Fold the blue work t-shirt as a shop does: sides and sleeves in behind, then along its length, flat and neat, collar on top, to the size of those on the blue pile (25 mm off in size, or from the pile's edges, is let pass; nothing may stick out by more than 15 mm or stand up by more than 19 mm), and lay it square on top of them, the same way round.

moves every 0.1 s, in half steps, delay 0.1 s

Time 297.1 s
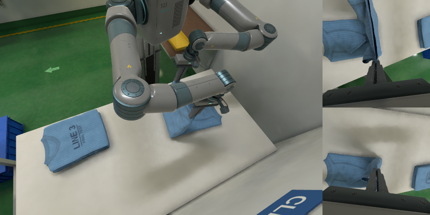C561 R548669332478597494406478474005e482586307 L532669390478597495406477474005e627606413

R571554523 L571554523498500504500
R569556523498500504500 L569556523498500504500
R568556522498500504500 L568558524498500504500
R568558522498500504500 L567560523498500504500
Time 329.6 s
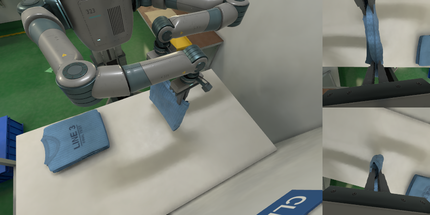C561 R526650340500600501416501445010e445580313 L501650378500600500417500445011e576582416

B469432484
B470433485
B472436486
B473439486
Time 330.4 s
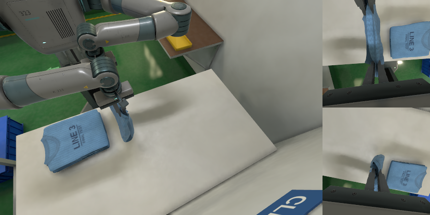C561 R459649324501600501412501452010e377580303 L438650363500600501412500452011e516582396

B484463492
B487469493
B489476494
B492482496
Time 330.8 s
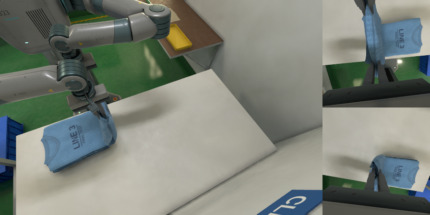C561 R439649320501600500411501455010e356580301 L419649360500600500411500454011e498582391

B495489498
hold
hold
hold
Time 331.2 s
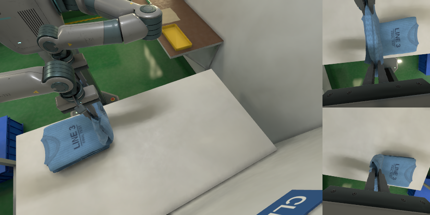C561 R432649319501600501411501455010e350580301 L413649359500600500411501455011e492582389

hold
hold
hold
hold
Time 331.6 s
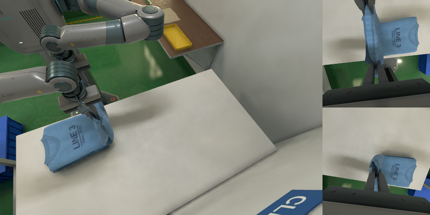C561 R434650319500600500411500455010e350580301 L414650359500600500411500455011e492582389

hold
hold
hold
hold
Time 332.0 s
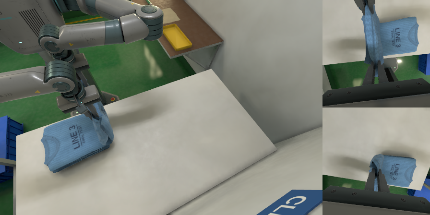C561 R433650319500600500411500455010e350580301 L413650359500600500411500455011e492582389

hold
hold
hold
hold
R499502502 L499502502
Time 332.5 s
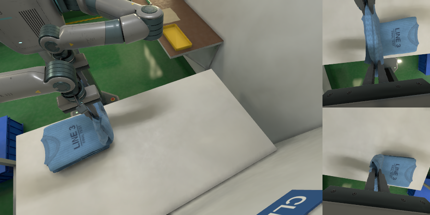C561 R433650319500600500411500455010e350580301 L413650359500600500411500455011e492582389

R501506503 L501506503
R506514505 L505516507
R510522507 L509522509
R512530511 L511530510
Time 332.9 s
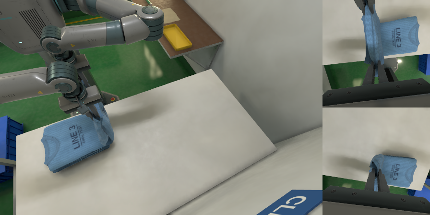C561 R434652320500600501411500455010e351582302 L414652360500600500411500455011e493583390

R511536510 L511536508
R506538505 L507538508
R501536503 L501538503
R497532501 L495534502
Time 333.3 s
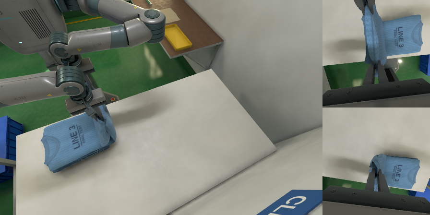C561 R436657321500600500411500455010e353584303 L416657361500600501411500455011e494587392

R494528499 L492530498
R487522495 L486522497
R478516491501500498500 L479516493501500498500
R467512485 L468512488
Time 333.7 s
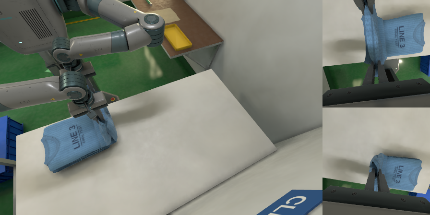C561 R435662320500600500411501455010e352588302 L415662360500600501411500455011e493591391

R460510481502500496500 L460510481502500496500
R454510480 L455510479
R452514480502500496500e450510474 L453514478502500496500
R452516480502500496500e454510476 L452518480
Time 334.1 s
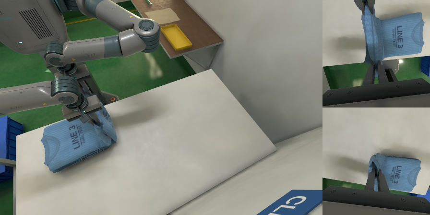C561 R430664318502600501411502455010e346590299 L410664357502600501411502455011e489592385

R453522478e451512477 L452522480502500496500
R451528477502500496500e447520477 L452526480
R451530477e450520479 L451530477502500496500
R450536479502500496500 L449536476
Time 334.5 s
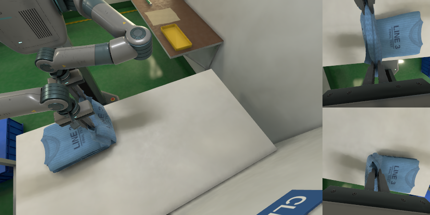C561 R422668313504600502411505455010e336592294 L402668353504600503411504455011e480595374

R450540479502500496500 L448542478502500496500
R453540478502500496500 L452540480500500496500
R456538480502500496500 L456538481500500496500
R460536481502500496500 L460534481500500496500
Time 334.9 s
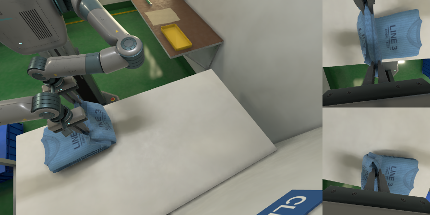C561 R414675310506600503411507455010e328596291 L394675349506600503411507455011e472601367

R464532486502500496500 L465532484502500496500
R471526487 L471528487
R476522490501500498500 L476522490501500498500
R483514493501500498500 L482516495
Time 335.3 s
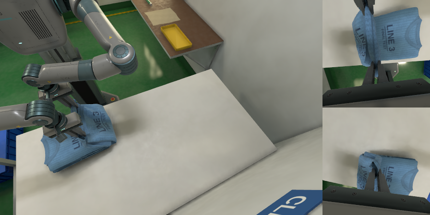C561 R410679307507600504411508455010e323599290 L390679347508600504411509455011e467603363

R488508496 L488510498
R492504498
hold
hold
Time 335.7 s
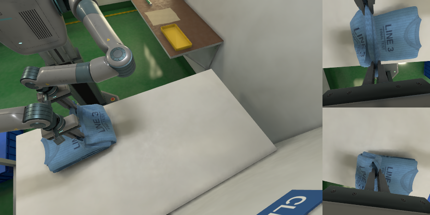C561 R408681306508600505411509455010e320600290 L388681346508600504411509455011e464605362

L499498502
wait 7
R501492503 L501494503
R501484503 L503486504e506482501
R504470505 L506470505501500498500e503476499
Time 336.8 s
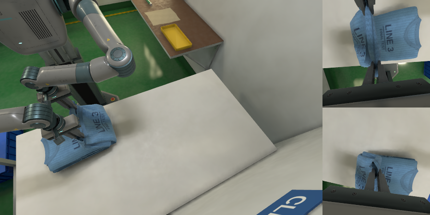C561 R408681306508600505411509455010e320600289 L388681346508600504411509455011e465605362

R507454508499500497500 L507456508e507462499
R512438511500500496500 L511438510502500496500e507456499
R517424511503500495500 L515426510503500495500
R519420512504500493500 L520420513504500493500
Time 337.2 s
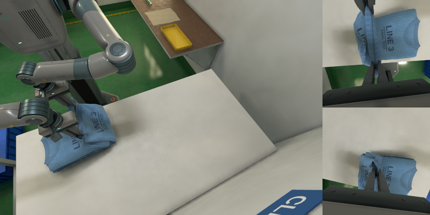C561 R409674307509599504411510455010e320597289 L389674347509600505411510455011e465600362

R522418514504500493500 L524420515505500491500
R527424517504500493500 L528424519505500491500
R533430519505500491500 L532430521506500492500
R540434523505500491500e522470505 L539434525506500492500
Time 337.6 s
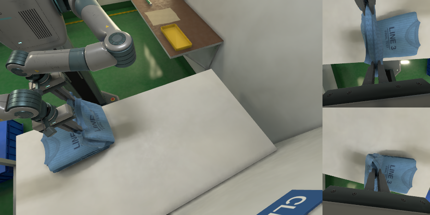C561 R413662309513599507412515455010e321592289 L393662349513599506412514455011e467591362

R545440526506500489500 L545440526506500492500
R551448529506500489500 L549448528506500489500
R552458529506500489500 L552460529506500489500
R556472531506500489500 L555474533506500489500e530458529
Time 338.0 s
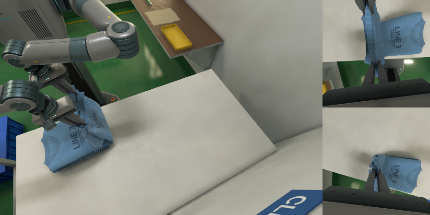C561 R422652313519598510413521456010e326587290 L402652353518598509413520456011e471582366

R558484532506500489500 L558484535506500489500e530448534
R561492534506500489500 L561490534506500489500e531450536
R563496535504502488500 L563494535506500488500
R561494534504500488500 L558496535506500489500
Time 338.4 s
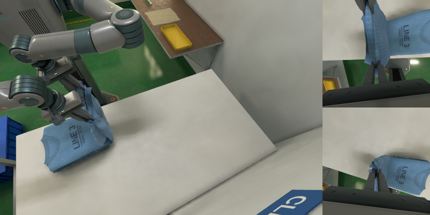C561 R430651318523596513414526456010e330587292 L410651357523597512414526456011e475576369

R556494531503500490500 L556498531506500489500
R549500528505500491500 L549502528
R542506524504500493500 L542506524504500493500
R535516520504500493500 L535514520503500495500
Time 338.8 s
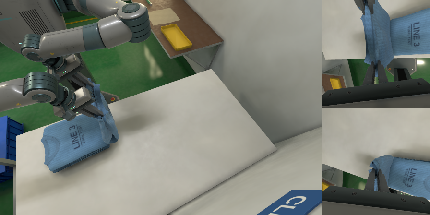C561 R440651323528595515415532457010e338590295 L420651362528595514415531457011e481574376

R531522518 L530522520503500495500
R524526515501500494500e518520509 L525528517
R519530512e516514508 L519530515502500496500
R511532508e514518507 L512532511
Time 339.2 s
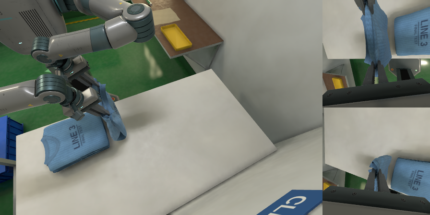C561 R444654325530594516416534457010e340593296 L425654365530594515416534458011e483576378

R508534506 L505534507
R504532505 L503534504
R501530503 L501530503
R499522502 L499522502
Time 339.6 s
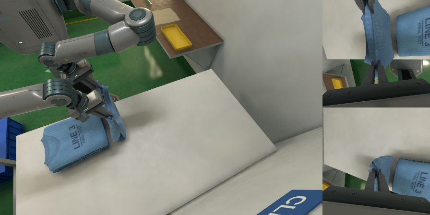C561 R446660326531594516416535458010e342595297 L426660366531594516416534458010e484580379

L498514504
R496504503 L496506503
R496500503
hold
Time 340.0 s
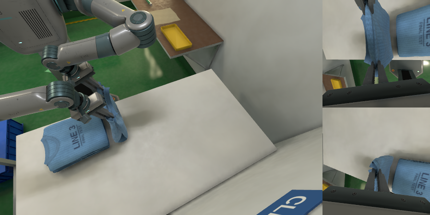C561 R446662326531594516416535458010e342597297 L426663366531594516416534458010e485582379

R497498501
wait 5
L496498500
hold
hold
hold
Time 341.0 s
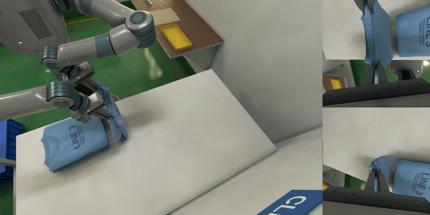C561 R446662326531594516416535458010e342598297 L426663366531594516416534458010e484582379

hold
R496498500 L495498502
R492502498 L491502500
R483506493 L482506495
R474508489 L473508491
R464510483 L464510483
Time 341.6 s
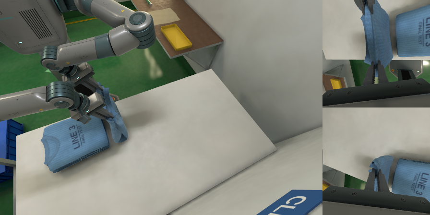C561 R446663325531594516416535457010e341598297 L425663365531594516416534458010e484583378

R455508479 L456508480
R450508479 L451508477
R450504479 L448504478
R450502479 L448502478
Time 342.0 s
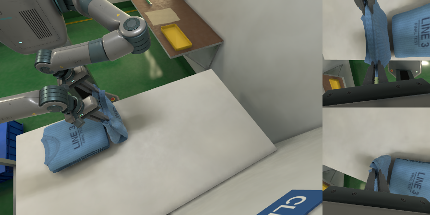C561 R440665322531594515417535458010e335599294 L420665362531594516416535458010e479585372

R449500476 L448502478
R448500478e452500484 L448502478
R448502475e454498485 L448502478
R447504477 L449502476
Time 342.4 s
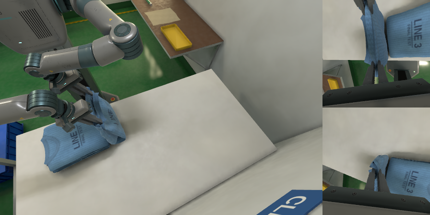C561 R432665319532594516417535458010e327600292 L412666358531594516416535458010e472586366

R449504476 L449504476
R448506478 L449506476
R449506476 L448508478
R450508479 L448508478
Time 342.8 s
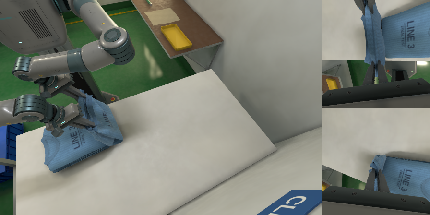C561 R424666315532594516417535458010e319600289 L404666354531594516416535458010e464587360

R451510477 L450510479
R452516480 L450514479
R453518478 L453520478
R455522479 L455522479
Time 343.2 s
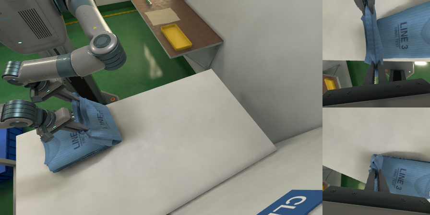C561 R416668311532594516417535457010e311601288 L396668350531594516416535458010e457589355

R460522481 L460522481
R467520485 L467520485
R476516490e480504499 L475516492
R485508494
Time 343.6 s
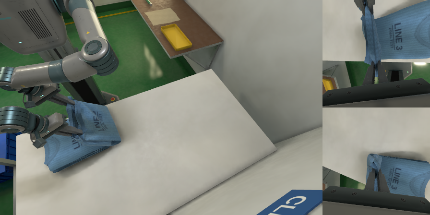C561 R410672307532594516417535458010e304604288 L389672347531594516416535458011e450592352

hold
L499500502
hold
hold
